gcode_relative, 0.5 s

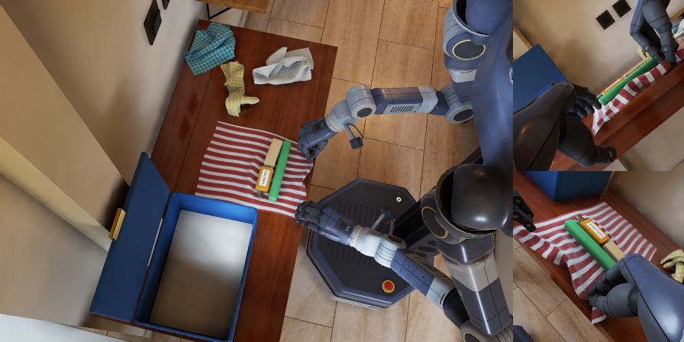R 345 -26 21, -6 16 -98, 94 34 0, 0, tips 14 42 125, 22 52 126, 2 48 125, -12 47 121, -27 49 110. L 311 147 7, 64 -17 -75, -72 19 -66, 62, tips 15 -8 124, 21 -85 125, 4 -86 125, -12 -86 122, -27 -87 109. Base. Camera 402 538 1233, 7 -37 -93, -97 -23 2

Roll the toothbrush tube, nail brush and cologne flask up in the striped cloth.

T2 G91 G1 X3.5 Y-0.1 Z-10.8 A0.0 B0.0 C0.0 S62.6
